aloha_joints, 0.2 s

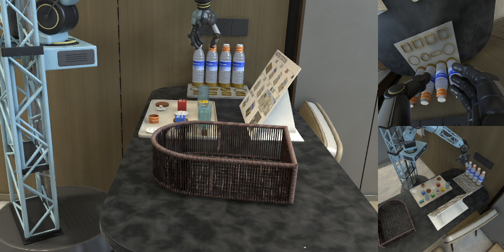R joints 42 42 55 104 -37 39 -97, 769 18 254, 23 19 -96, -58 82 2, 45, tips 0 -35 176, 30 33 178, 0 34 178, -30 33 178. Torso joints 508. Base. Camera -354 -1630 523, 50 80 -33, 85 -53 2
[0.736, 0.740, 0.955, 1.820, -0.654, 0.682, -1.698, 0.30, 0.000, -0.035, 0.176, 0.030, 0.033, 0.178, 0.000, 0.034, 0.178, -0.030, 0.033, 0.178, 0.508, 0.000, 0.000, 0.000]

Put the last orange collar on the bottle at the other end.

[0.701, 0.607, 0.827, 1.950, -0.634, 0.547, -1.395, 0.30, 0.000, -0.035, 0.176, 0.030, 0.033, 0.178, 0.000, 0.034, 0.178, -0.030, 0.033, 0.178, 0.508, 0.000, 0.000, 0.000]
